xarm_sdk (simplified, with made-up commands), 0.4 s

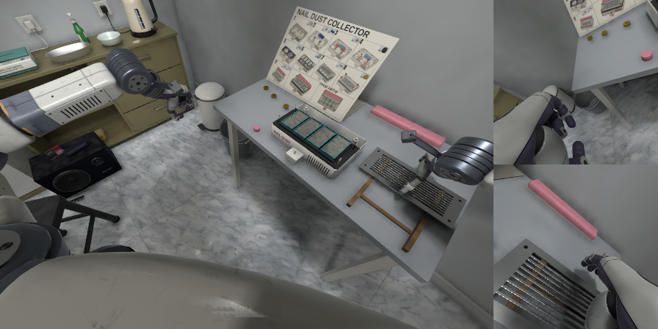R 533 -386 40, 2 -1 -100, 82 -57 3, 96, tips 14 -28 114, 21 122 113, 4 123 115, -13 123 111, -28 118 92. L 557 342 103, 0 0 -100, -99 13 0, 11, tips 17 -29 106, 18 -66 108, 7 -43 74, -10 -40 66, -21 -40 59. Base. Head 14 54. Camera 121 18 522, 56 14 -81, 25 -97 0
right.set_servo_cartesian([533.2, -386.3, 39.9, 178.4, -0.2, 55.5])
right.set_gripper_position(850)
right.move_thumb(13.6, -27.8, 113.6)
right.move_index(21.2, 122.1, 113.4)
right.move_middle(3.9, 122.8, 114.6)
right.move_ring(-12.7, 123.1, 110.7)
right.move_little(-28.5, 117.9, 91.5)
left.set_servo_cartesian([557.3, 342.2, 103.5, 180.0, -0.1, -97.8])
left.set_gripper_position(97)
left.move_thumb(17.2, -28.5, 106.4)
left.move_index(17.5, -65.7, 107.6)
left.move_middle(6.5, -43.2, 73.8)
left.move_ring(-9.9, -40.1, 66.0)
left.move_little(-21.0, -39.5, 59.4)
base.move(0.0, 0.0, 0.0)
head.move(14.3, 54.4)

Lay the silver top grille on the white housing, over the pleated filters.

right.set_servo_cartesian([533.4, -386.0, 31.2, 178.3, -0.2, 55.4])
right.move_thumb(14.1, -29.0, 112.9)
right.move_index(21.2, 121.8, 113.7)
right.move_middle(3.9, 123.2, 114.3)
right.move_ring(-12.6, 123.8, 111.0)
right.move_little(-28.9, 119.2, 90.1)
left.set_servo_cartesian([557.3, 342.3, 103.5, 180.0, -0.1, -97.7])
left.move_thumb(17.4, -27.6, 106.2)
left.move_index(17.3, -66.1, 107.3)
left.move_middle(6.5, -43.2, 73.9)
left.move_ring(-10.0, -40.0, 65.6)
left.move_little(-21.5, -39.5, 58.7)
base.move(0.1, 0.0, 0.0)
head.move(14.3, 54.3)
